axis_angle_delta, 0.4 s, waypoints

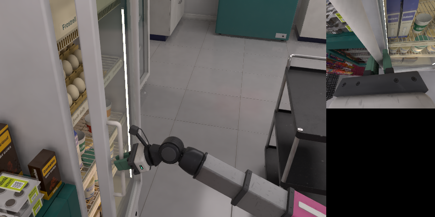R 16 893 1079, -12 91 -41, 99 13 0, 14. Camera -712 586 1821, 81 18 -56, 24 -97 2

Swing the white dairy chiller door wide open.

position: 3.1 -9.8 -0.1; rotation: -0.03 -0.02 1.00 1.9; gripper: 0.8
